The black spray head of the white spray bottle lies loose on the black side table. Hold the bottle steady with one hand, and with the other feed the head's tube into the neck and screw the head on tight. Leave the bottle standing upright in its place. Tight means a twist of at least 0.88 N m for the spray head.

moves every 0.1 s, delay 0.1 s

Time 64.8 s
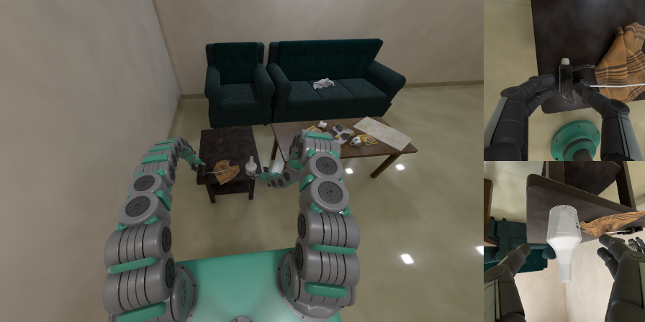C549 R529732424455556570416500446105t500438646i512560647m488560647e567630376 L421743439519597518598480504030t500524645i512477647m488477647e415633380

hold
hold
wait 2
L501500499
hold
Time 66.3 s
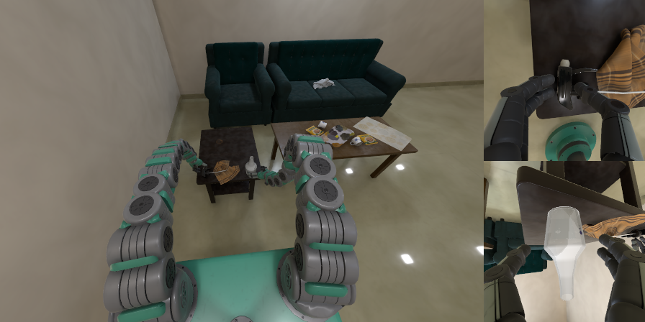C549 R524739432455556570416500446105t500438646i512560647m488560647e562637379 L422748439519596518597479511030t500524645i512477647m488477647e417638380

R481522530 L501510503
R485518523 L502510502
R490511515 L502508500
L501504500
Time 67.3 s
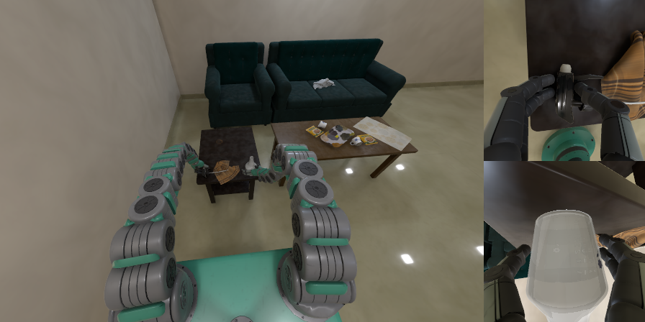C549 R516750446455556569416499446105t500438646i512560647m488560647e552650383 L423754441518596519597479513030t500524645i512477647m488478646e419645380

hold
Lm500498501
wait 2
R498500502t500504500i500496500m500496500 Lt500495500i500505500m500504500
R497501503501500499500
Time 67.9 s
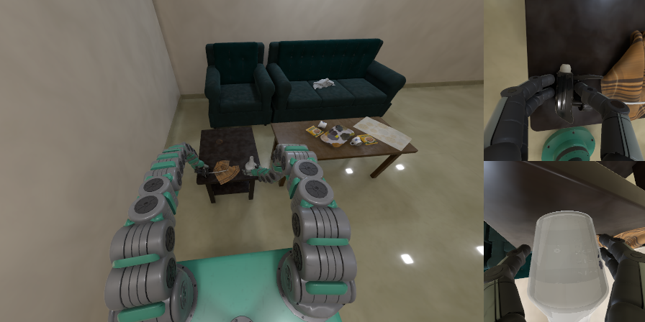C549 R516751446455556569416499446105t500438646i512560647m488560647e552650383 L423754441518596519597479513030t500524645i512477647m488477646e419645380

R498501503t500504500 Li500505500
Rt500503500i500496500m500496500 Li500505500m500504500
Ri500496500m500496500 Lt500496499i500504499m500502500
Rt500502500 Lt500486495i500510496m500509497
Rt500503500i500496500m500496500 Lt500477490i500516493m500515494
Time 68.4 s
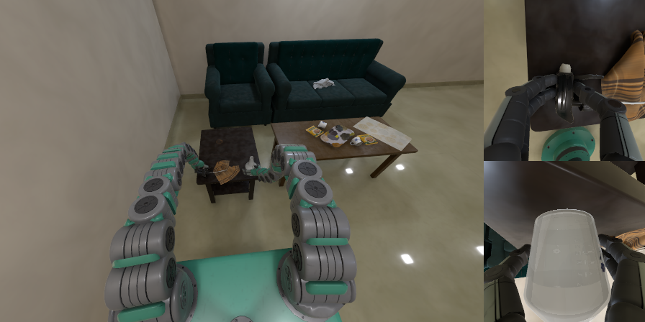C549 R515751447455556570416501446095t500443645i512555647m488555647e551650383 L423754441518596519597479513022t500521646i512482647m488481646e419645380

Rt500503500i500496500m500496500 L500498500t500475488i500519492m500518493
Rt500504500i500496500m500496500 L500488500t500475488i500519492m500518493
Ri500496500m500496500 L500476500
Rt500503500i500496500m500496500 L500461500
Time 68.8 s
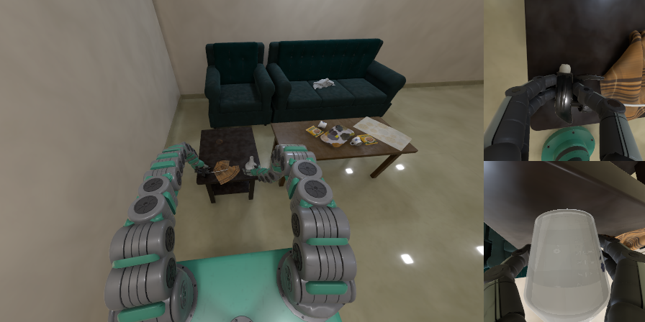C549 R515751447455556570416501446088t500446645i512551647m488551647e551650383 L424752441519596519597479513019t500518645i512483646m488482646e419643380

Rt500503500i500496500m500496500 L500449501500501501500
Rt500504500i500496500m500496500 L502440501500504503500
Rt500504500i500496500m500501500 L505439501500510507500
Rt500504500i500496500m500501500 L510448500501519515500
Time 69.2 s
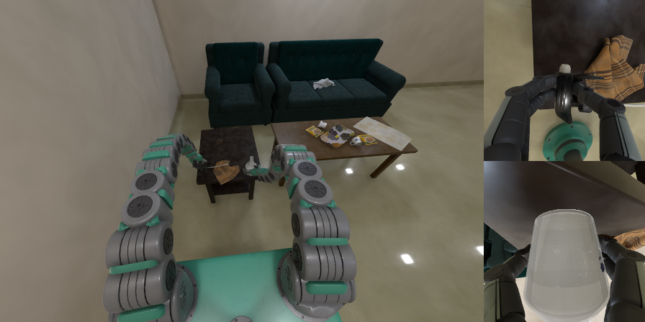C549 R515751447455556570416501446080t500450645i512547647m488547647e551650383 L424733440517597520597480511019t500518645i512483646m488482646e419623381

R499500499t500503500i500495500 L515459500503526521500
R493499494t500503500i500495500 L521468499504531523500
R486498489t500503500i500495500 L525473497505533521500
R483498486t500499500i500495500 L529474498507534519500
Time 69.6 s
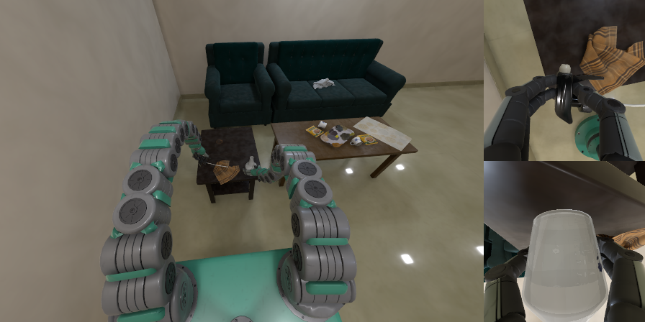C549 R514751446455556570416501446074t500453645i512542647m488548647e550650383 L429715440499598521597506478019t500518645i512483646m488482646e433603380

R484500487t500499500i500500499 L533475496507535516500
R488500491t500509500i500493499m500492500 L536474496508535514500
R492501494t500522498i500486498m500484499 L537472495510536512500
Rt500529495i500479496m500479497 L538472493511536510500
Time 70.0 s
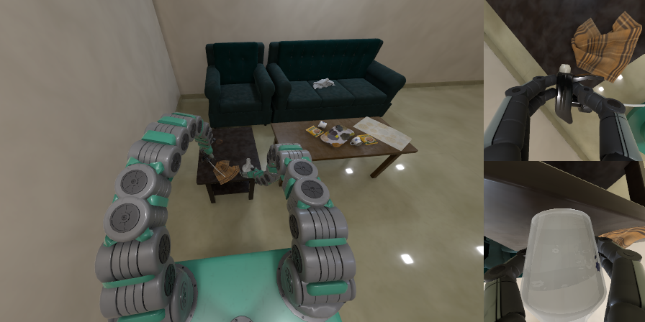C549 R508751440455556570416501446073t500453645i512540646m488547647e544649381 L442704439489593535571532437019t500518645i512483646m488482646e450591373

R498501499t500524496i500477496m500484498 L539469495513535508500
Rt500527494i500468493m500485498 L541469495515535506500
L544467495517535504500
R500500500500500500500m500487498 L546468494518534501500
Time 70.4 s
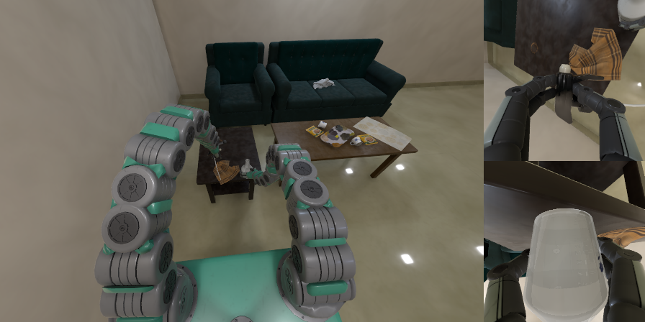C549 R507751440455556570416500446059t500461645i512539646m488534646e543649381 L459691438500584555527553420019t500518645i512483646m488482646e458580364

Ri500470493 L547465495520533497500
L548465495522532493500e470498491
L548465494523530490500e475506496
L548466494524529488500e479515502
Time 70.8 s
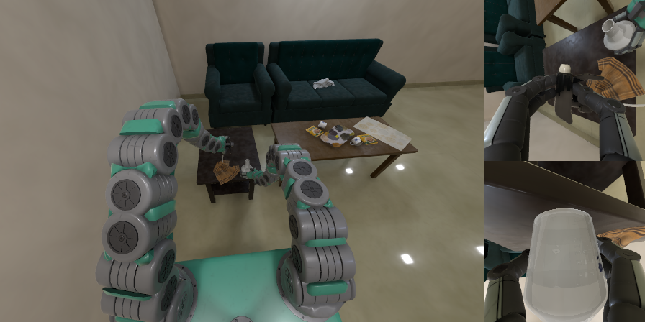C549 R507751440455556570416500446058t500461645i512538646m488533646e544649381 L479676436531565570492575434019t500518645i512483646m488482646e451575358

L546469496525527486500
L543479496525524483500
L538488496523521483500
L530495498519517485500
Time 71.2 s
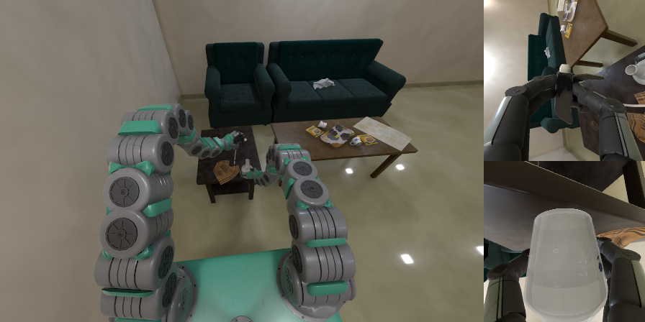C549 R507751440455556570416500446058t500461645i512538646m488533646e544649381 L500663434566532568488594468019t500518645i512483646m488482646e445583361

L520499500514512488500
L510502500508507492500
L502502500
Lt500477490m500519493
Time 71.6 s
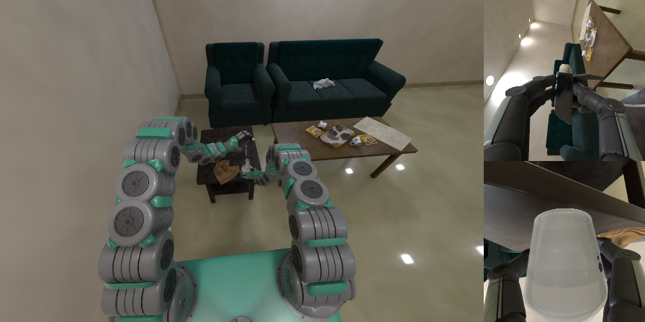C549 R507751440455556570416500446058t500461645i512538646m488533646e543649381 L510660432580507559500599489019t500518645i512483646m488482646e444598367

hold
hold
hold
L500500501
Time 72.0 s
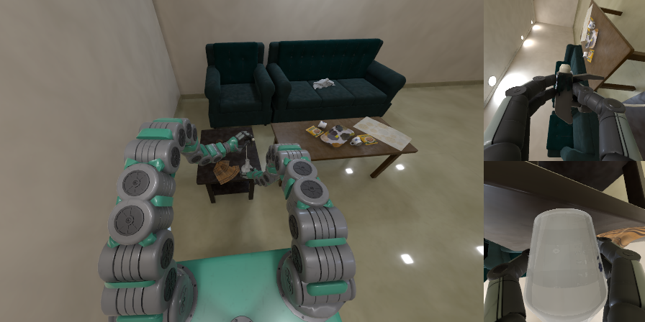C549 R507751440455556570416500446058t500461645i512538646m488533646e544649381 L510661433581506559501599490019t500518645i512483646m488482646e444599367

L499499502
hold
hold
hold
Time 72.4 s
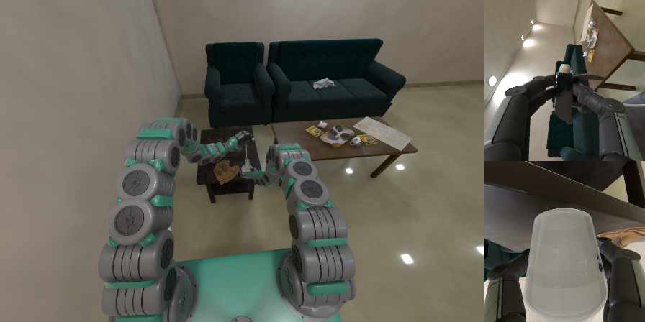C549 R507751440455556570416500446058t500461645i512538646m488533646e544649381 L510660433581506559501599490019t500518645i512483646m488482646e443599367

L502504498502498499500
L503507496503497498500
L502511497
L500514499
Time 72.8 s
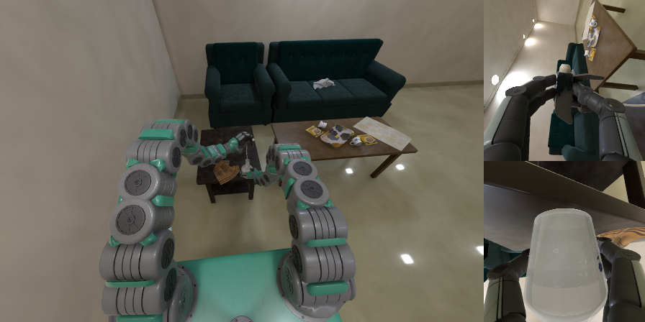C549 R507751440455556570416500446058t500461645i512538646m488533646e544649381 L510662432579503561502600492019t500518645i512483646m488482646e444602367

L500519499
L501523499
L502528498
L502529497
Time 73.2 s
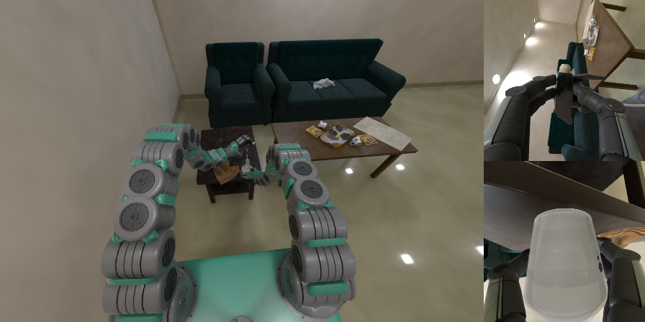C549 R507751440455556570416500446058t500461645i512538646m488533646e544649381 L511669432579502561503600493019t500518645i512483646m488482646e445608368

L502526498
L502521498
L501513498
hold
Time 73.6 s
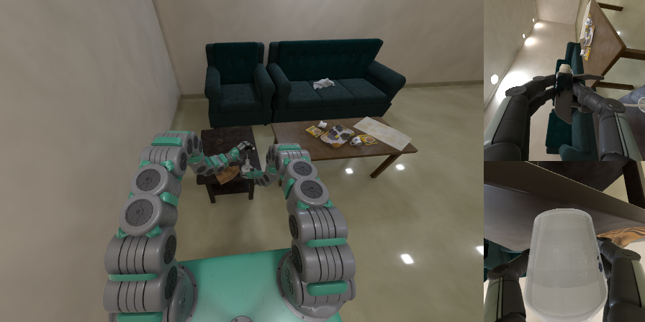C549 R507751440455556570416500446058t500461645i512538646m488533646e544649381 L511680431579502561503600493019t500518645i512483646m488482646e445619370

Rm500489499
hold
hold
hold
L502510500500499500500
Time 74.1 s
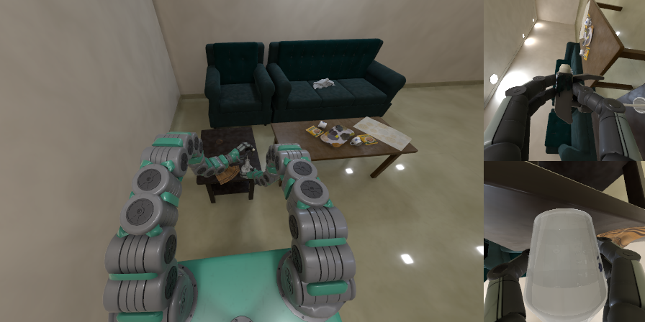C549 R507751440455556570416500446058t500461645i512538646m488533646e544649381 L512681431579503561503600492019t500518645i512483646m488482646e445619370

L503520500500499501500
L502528501498499501500
L500530502496499501500
L500530504493499502500
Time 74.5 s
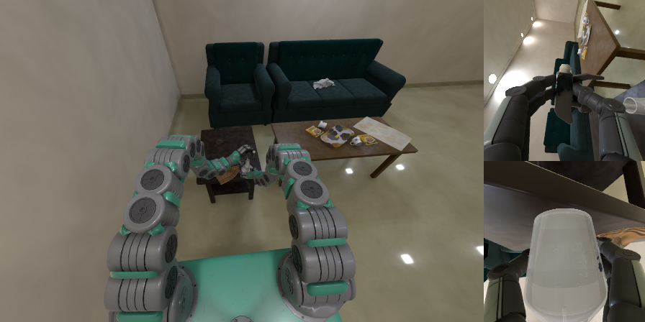C549 R507751440455556570416500446058t500461645i512538646m488533646e544649381 L512688431579504562502600492019t500518645i512483646m488482646e446625370

L501527506490500503500
Rt500528494i500473495m500484497 L501522506490500503500
L501517504492500502500
L500513502495500501500
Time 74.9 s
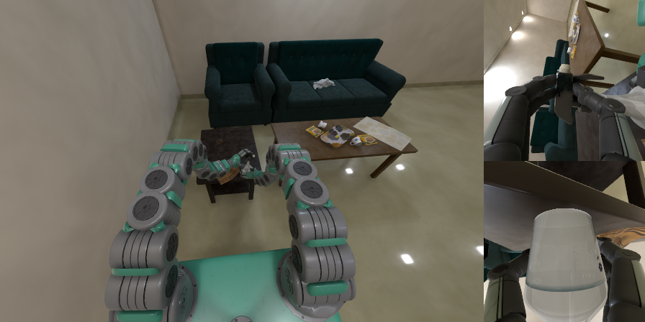C549 R507751440455556570416500446058t500461645i512538646m488533646e544649381 L513699433578513561499598480019t500518645i512483646m488482646e447631372

L500509500
L500504498
L500501496
L499500496
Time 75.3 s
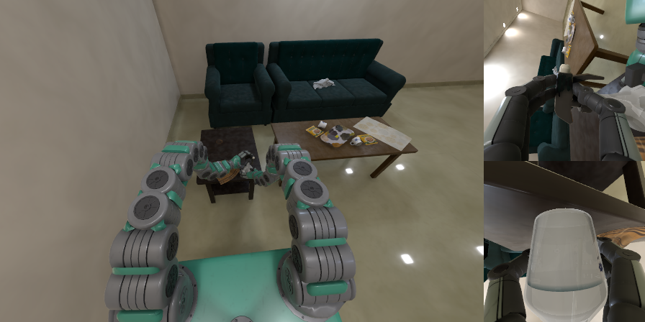C549 R507751440455556570416500446057t500462645i512538647m488533646e544649381 L513703433578516560499597476019t500518645i512483646m488482646e448632372

L499501497
hold
L500502499
L500504499502500500500
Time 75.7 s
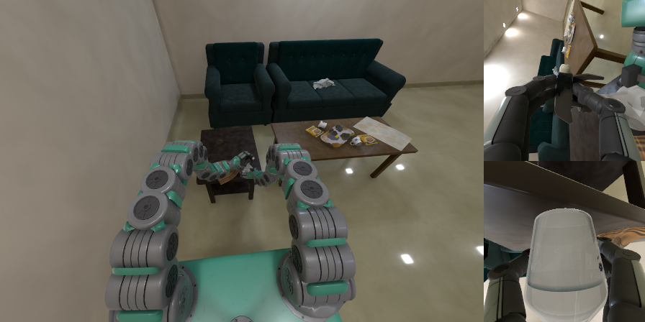C549 R507751440455556570416500446057t500462645i512538647m488533646e544649381 L512703432578516560499597476019t500518645i512483646m488482646e447632372

L500505499504500499500
L499506499507500498500
L499506498510500498500
L499504497510499498500
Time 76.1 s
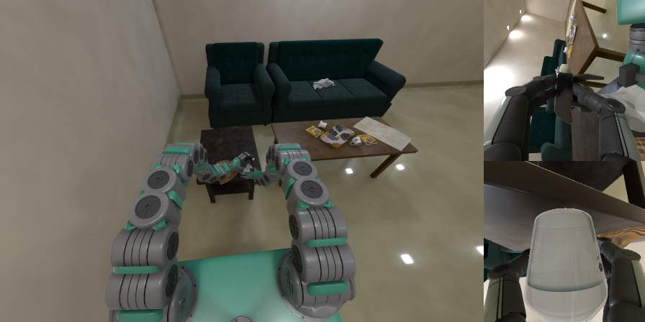C549 R507751440455556570416500446057t500462645i512539647m488533646e544649381 L512705432578512561500598481019t500518645i512483646m488482646e447637372

L499503497508499498500
L500503498504500499500
hold
hold
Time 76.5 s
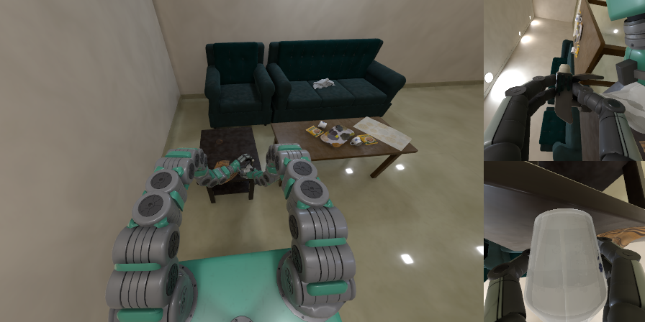C549 R507751440455556570416500446057t500462645i512539647m488533646e544649381 L512706431578503562502600492019t500518645i512483646m488482646e446644371

Li500520492m500520492
hold
hold
hold
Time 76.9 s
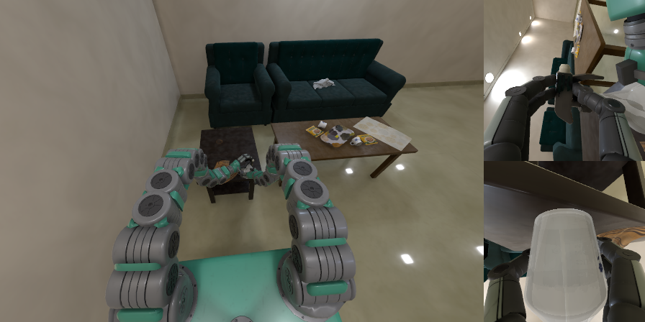C549 R507751440455556570416500446057t500462645i512539647m488533646e544649381 L512706431578503562502600492019t500518645i512483646m488482646e446644371

hold
hold
hold
hold
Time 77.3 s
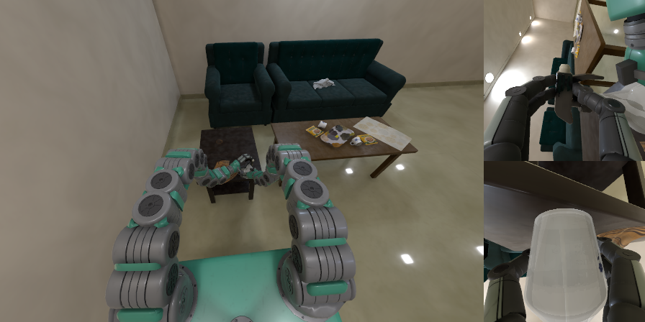C549 R507751440455556570416500446057t500462645i512539647m488533646e544649381 L512706431578503562502600492019t500518645i512483646m488482646e446644371

hold
hold
L499499500t500485494i500513495m500513495
L497499498t500496499i500503499m500503499
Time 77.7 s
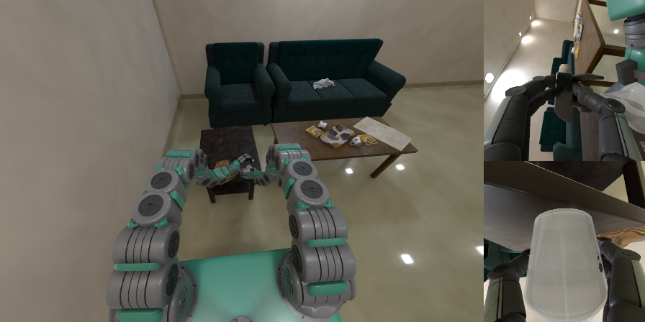C549 R507751440455556570416500446057t500462645i512539647m488533646e544649381 L512706431578503562502600492019t500518645i512483646m488482646e446644371

L490498492t500501500i500499500m500499500
L483497486499500500500t500501500i500498500m500498500
L482493487490498502500t500501499i500498500m500498500
L487488492479495505500t500501499i500497500m500497500
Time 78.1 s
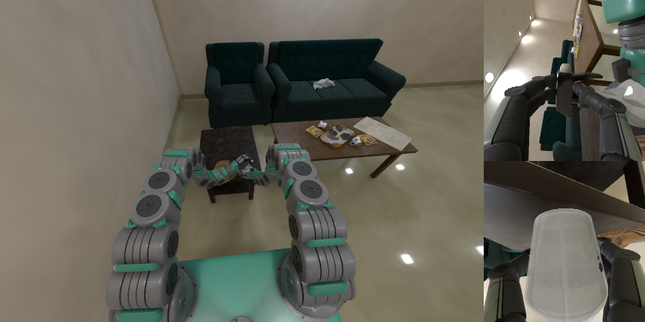C549 R507751440456556570416501446057t500462645i512538647m488533646e543649381 L509706428578504562502600492023t500521646i512482647m488481646e442643370

L495486496472492506500t500504500i500495500m500496500
L499488498468489507500t500504500
L502488499466485506500
L502486500466481506500i500498500e532432489
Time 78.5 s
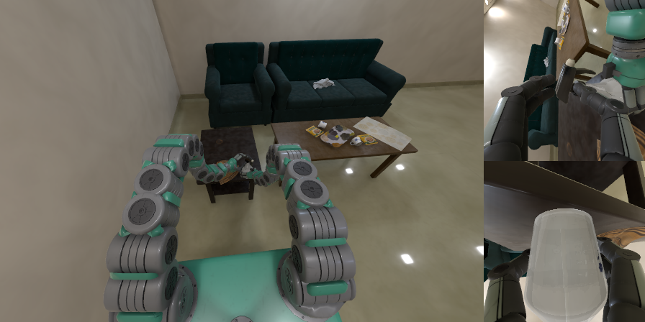C549 R507751440455556570416500446057t500462645i512538647m488533646e544649381 L505702425570531564498591457029t500523645i512477647m488477646e447619368

L502487500467477505500e532439487
L502488500469473504500t500501501
L503487501472470503500
L504489502474468501500
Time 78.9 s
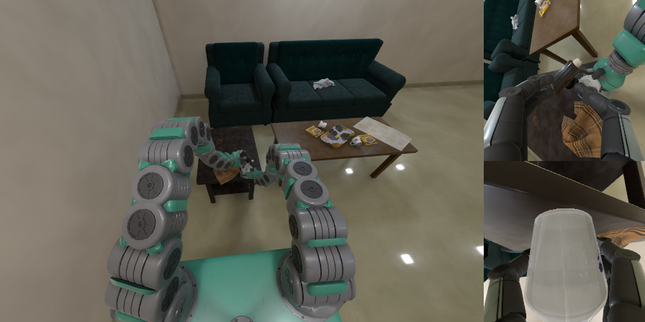C549 R507751440455556570416500446057t500462645i512538647m488533646e544649381 L505698426548563561514563424032t500525645i512476647m488476646e459595363

L505490504476466499500
L506492506479465498500
L507493506481465497500
L506494506482464495500
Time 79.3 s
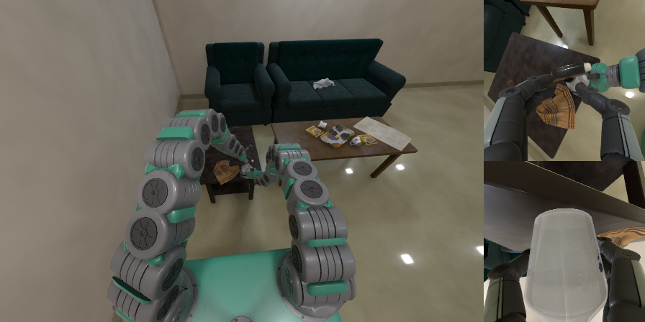C549 R507751440455556570416500446057t500462645i512538647m488533646e544649381 L505694427523582553551536422033t500526646i512476647m488476646e476583361

L506495506483463494500
L506496506485463493500e518503507
L504498507486464493500
L502501508486463493500
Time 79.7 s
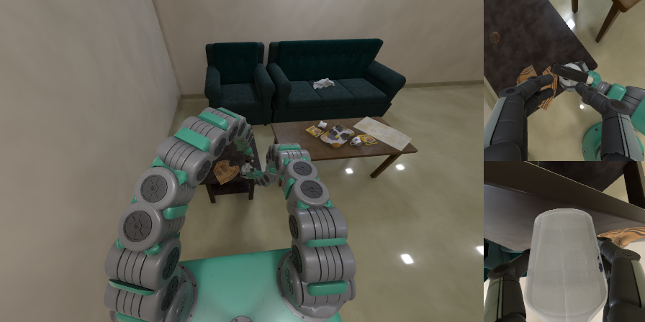C549 R507751440455556570416500446057t500462645i512539647m488533646e544649381 L508693429507592540587514452033t500526646i512476647m488476646e490582361

R500500500 L503503508486463493500
L504503509487462493500
R500500500 L503503509488462494500
L503505508488462495500
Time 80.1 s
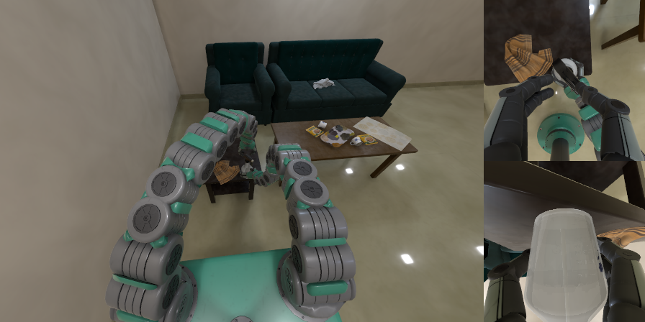C549 R507751440455556570416500446057t500462645i512539647m488533646e544649381 L508693432500597522600499503033t500526646i512476647m488476646e490588369

L502504508489463496500
R500500501 L502505507490465497500
L501507506492471498500
L501510505494478498500
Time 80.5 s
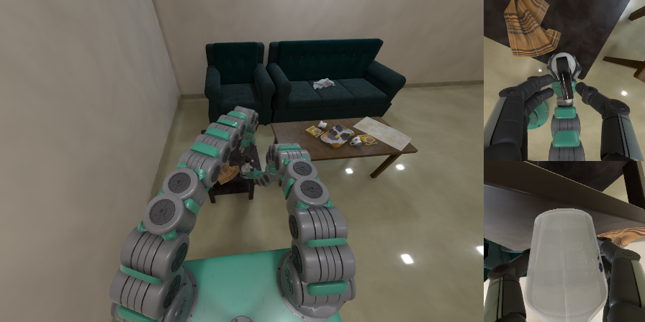C549 R507751440455556570416500446057t500462645i512539647m488533646e543649381 L509695435499600506585498553033t500526646i512475647m488476646e490599377

L502510502497487499500
hold
L501501500500499500500
hold
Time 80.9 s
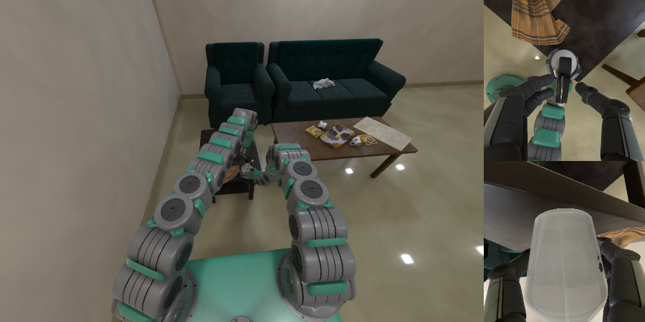C549 R507751440455556570416500446057t500462645i512539647m488533646e544649381 L510698436500600500571500570033t500526646i512475647m488476646e490608379

hold
hold
hold
L501500500
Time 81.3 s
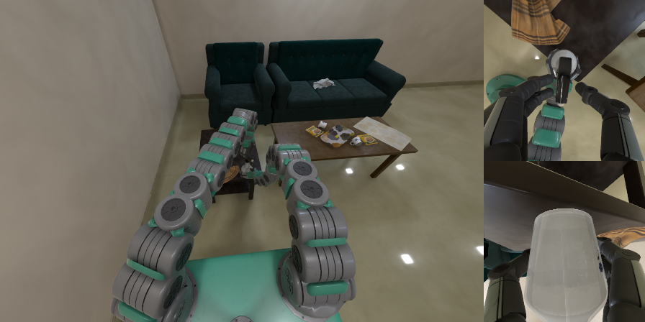C549 R507751440455556570416500446057t500462645i512539647m488533646e544649381 L510698436500600500571500570033t500526646i512475647m488476646e490608379

hold
hold
hold
hold
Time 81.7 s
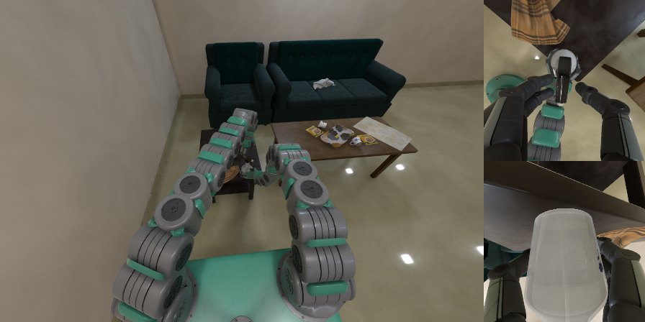C549 R507751440455556570416500446057t500462645i512539647m488533646e544649381 L510698436500600500571500570033t500526646i512475647m488476646e490609379

hold
hold
hold
hold
